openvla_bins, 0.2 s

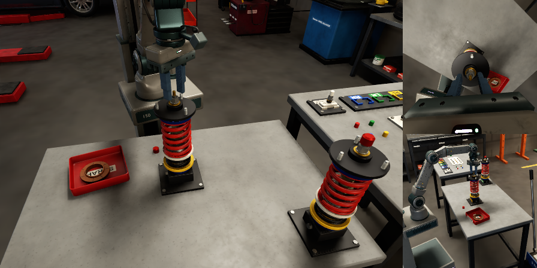R -67 -106 633, 0 78 62, -63 48 -61, 36. Base. Camera 618, 0 -79 -62

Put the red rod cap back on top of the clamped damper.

112 111 134 128 114 117 89 128 128 128
